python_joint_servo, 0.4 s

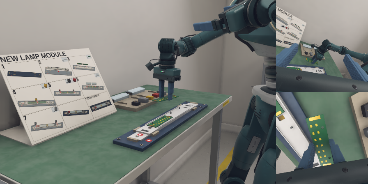R joints 57 24 -75 101 -119 96 25, 413 -60 922, 1 -1 -100, 72 -70 1, 35. L joints -8 30 53 134 -61 84 -11, 311 283 1226, 53 -84 -7, -77 -51 38, 110. Torso joints 486. Base. Camera 484 1054 1197, 4 -97 -23, -100 -4 0
right.servo_j([1.003, 0.414, -1.305, 1.755, -2.085, 1.682, 0.442])
right.gripper.move(0.035)
left.servo_j([-0.131, 0.527, 0.918, 2.337, -1.064, 1.459, -0.187])
left.gripper.move(0.110)
torso.move(0.486)
base.move(0.000, 0.000, 0.000)

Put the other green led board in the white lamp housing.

right.servo_j([1.026, 0.362, -1.354, 1.725, -2.073, 1.661, 0.249])
right.gripper.move(0.000)
